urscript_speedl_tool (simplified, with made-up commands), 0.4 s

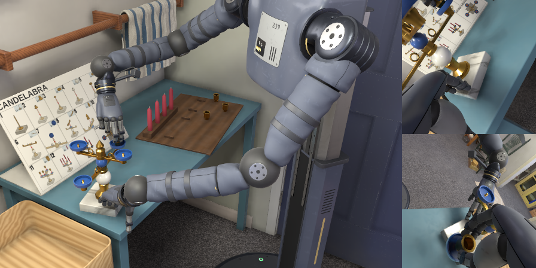R -248 698 1206, 0 100 1, 32 1 -95, 20, tips 15 29 124, 24 64 125, 6 63 125, -10 42 56, -22 41 51. L -213 846 1001, -17 98 8, 51 16 -84, 96, tips 15 12 123, 21 -96 127, 4 -106 125, -13 -107 122, -28 -104 102. Base. Camera 882, 1 49 87, 100 -3 0

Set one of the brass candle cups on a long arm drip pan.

right: speedl(in_tool([0.000, 0.001, 0.001, 0.01, 0.01, 1.88]), a=5)
right: rq_move(241)
right: set_thumb([0.000, 0.000, 0.000])
right: set_index([0.000, 0.000, 0.000])
right: set_middle([0.000, 0.000, 0.000])
right: set_ring([0.000, 0.000, 0.000])
right: set_little([0.000, 0.000, 0.000])
left: speedl(in_tool([-0.001, 0.002, -0.001, 0.00, 0.00, 0.00]), a=5)
left: rq_move(0)
left: set_thumb([0.000, 0.000, 0.000])
left: set_index([-0.002, -0.013, -0.003])
left: set_middle([0.000, 0.000, 0.000])
left: set_ring([0.000, 0.000, 0.000])
left: set_little([0.000, 0.000, 0.000])
set_base([0.000, 0.000, 0.000])
